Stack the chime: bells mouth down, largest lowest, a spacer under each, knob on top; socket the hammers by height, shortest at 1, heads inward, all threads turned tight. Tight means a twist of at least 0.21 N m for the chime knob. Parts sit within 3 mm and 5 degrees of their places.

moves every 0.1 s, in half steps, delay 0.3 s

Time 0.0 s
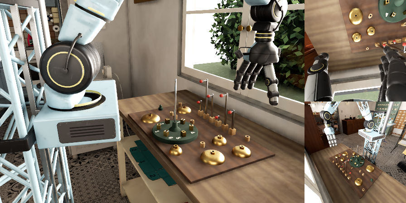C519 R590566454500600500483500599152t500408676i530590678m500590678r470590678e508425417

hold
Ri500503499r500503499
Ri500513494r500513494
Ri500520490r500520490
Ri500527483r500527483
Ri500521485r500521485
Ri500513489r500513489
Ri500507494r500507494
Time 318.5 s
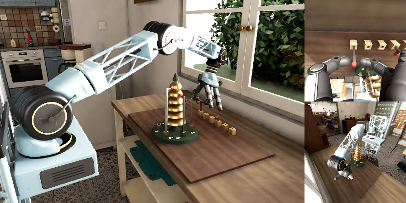C519 R560613551468592479540493409024t500475658i530625657m500523660r470625657e505521485

hold
R499500499t500502500m500498500
R499502499t500505500m500495500
Rm500495500
Rt500504500m500495500
Rt500503500m500495500
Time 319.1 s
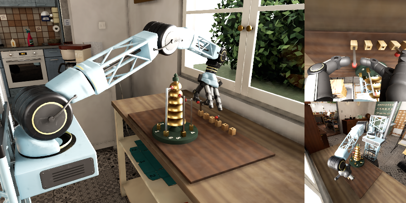C519 R560614551468593479540493409022t500476658i530625657m500522660r470625657e505520485

Rt500503500m500495500
Rt500504500m500495500
Rt500504500m500495500
Rt500504500m500495500
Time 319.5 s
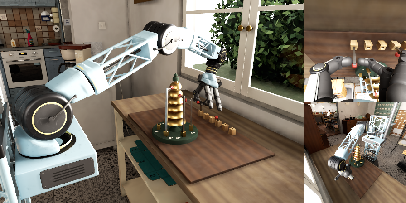C519 R560614551468593479540493409011t500481658i530625657m500515660r470625657e505520485

Rt500500499m500499499
Rt500502497i500498502m500495496r500497503
R500498500t500506496i500494505m500489493r500493506
R499494499t500508495i500493506m500487492r500493506
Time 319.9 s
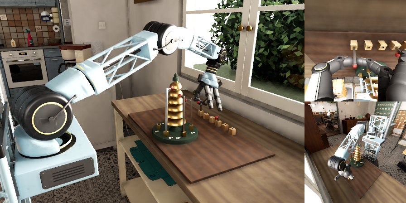C519 R560614551468593479540493409004t500484659i530625657m500511661r470625657e505520485

R499482499i500492506r500492506
R499468499t500508496i500492506m500487493r500492506
R497454497500498500500i500492506r500492506
R494444495500494500500i500492505r500492505
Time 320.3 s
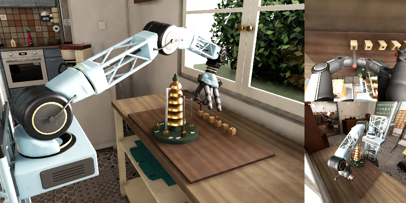C519 R560613551468593479540493409001t500484657i530619662m500509659r470618662e504519485

R487442491499482501500i500492505r500492505
R477450487499466501500i500492505r500492505
R464466483497450503500i500492505r500492505e473452494
R454474476496438502500e466438490
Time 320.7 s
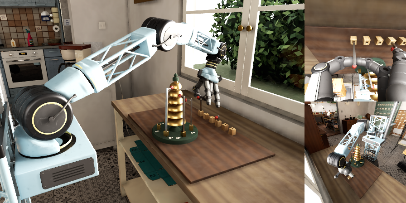C519 R559604550469593479543494410001t500485657i530608669m500509659r470608670e502514483

R445482468496430502500
R433490463496428502500
R426496459497426500500
R423500456497426500500
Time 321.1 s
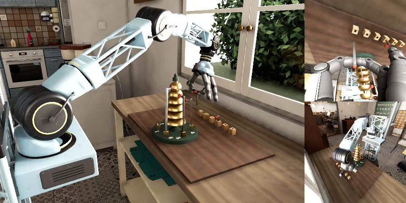C519 R553598547476592469568493427001t500485657i530601674m500509659r470600674e498506482

R416502455497426500500
R413506453496426502500e442418457
R413508453497428500500e444424454
R417510454497432500500
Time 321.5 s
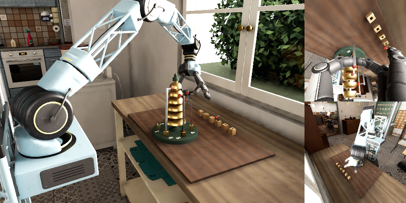C519 R537597537497591459597493476001t500485657i530600675m500509659r470599675e483483475

R429510462497444500500
R449508472499462501500
R471504484499478501500
R487502491499490501500
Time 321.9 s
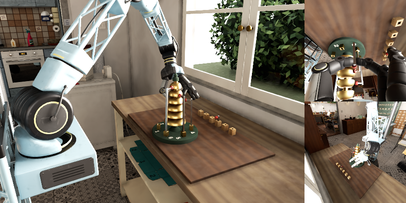C519 R521599528517590461596492526001t500485657i530599675m500509659r470599675e472469467

R493500496500496500500
hold
hold
hold
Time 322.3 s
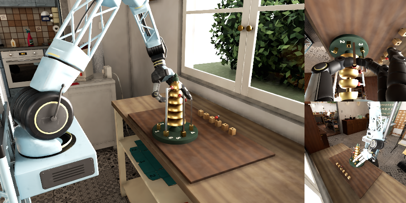C519 R516600525523590463592493540001t500485657i530599675m500509659r470599675e469466465

R500500500
hold
hold
hold
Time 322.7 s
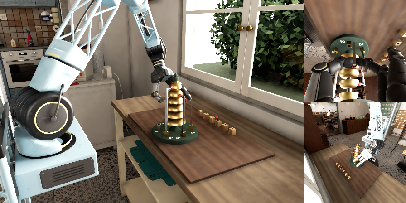C519 R515600525523590464591493540001t500485657i530599675m500509659r470599675e469466464

R500500494
R498500487
R496502475
R493502466
R496506466
R496508472
R498514482
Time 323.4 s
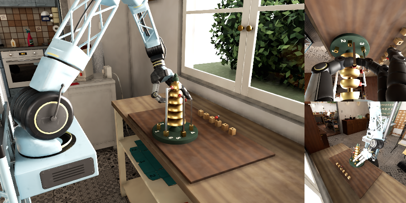C519 R515600521523590464591493540001t500485657i530599675m500509659r470599675e468464462

R498516490
R500514497
R500512497
hold
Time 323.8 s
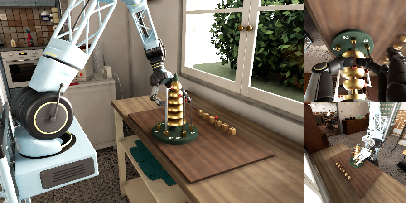C519 R514602516523590464591493540001t500485657i530599675m500509659r470599675e467463461

hold
R500500500
hold
hold
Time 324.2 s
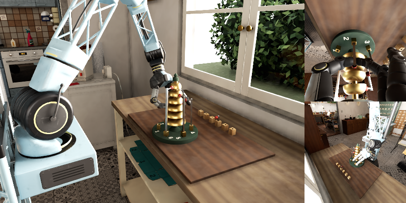C519 R514605516523590464591493540001t500485657i530599675m500509659r470599675e468464462

R500502500
R500508500
R500514500
R500518500
R500516500501498499500
R500514500
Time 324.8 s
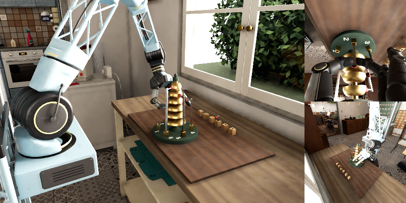C519 R514606516523590464591493540001t500485657i530599675m500509659r470599675e469464463

hold
R500504500
hold
hold
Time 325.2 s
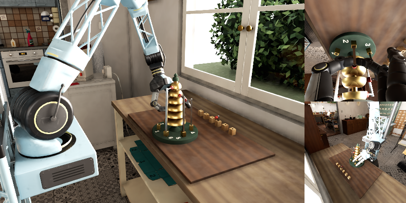C519 R514609516524590464591492541001t500485657i530599675m500509659r470599675e469465464

hold
R499498499t500504498m500493497
Rt500500499m500499500
R500498500t500499500m500501500
R500498500
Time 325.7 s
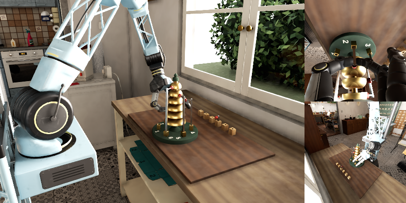C519 R514609516524590464591492540001t500485657i530599675m500509659r470599675e469465464

Rt500499500
Rm500501499
Rt500495500i500502499m500505499r500502499
Rt500490501i500513492m500512499r500513492
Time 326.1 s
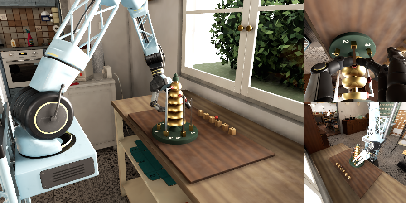C519 R514609516524590464591492540005t500483657i530599675m500511660r470599675e469465464

Rt500491500i500514491m500511500r500514491
Rt500496500i500513491m500507501r500513491
Ri500512491m500502501r500513490
R500498500t500501500i500511491r500511491
